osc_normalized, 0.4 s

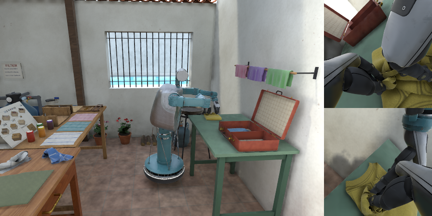R 462 166 36, 0 0 -100, 97 25 0, 1, tips 14 36 125, 21 51 126, 4 53 125. L 563 172 40, 0 0 -100, -43 90 0, 0, tips 17 -47 124, 23 -61 126, 6 -44 124. Base. Camera 249 -1935 682, -14 95 -27, 99 14 0

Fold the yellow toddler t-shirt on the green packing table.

[0.000, -0.006, -0.013, 0.000, 0.000, 0.000, 1.00, 0.000, 0.000, 0.000, 0.000, 0.000, 0.000, 0.000, 0.000, 0.000, -0.004, 0.046, -0.029, 0.000, 0.000, 0.000, 1.00, 0.000, 0.000, 0.000, 0.000, 0.000, 0.000, 0.000, 0.000, 0.000, 0.000, 0.000, 0.000]
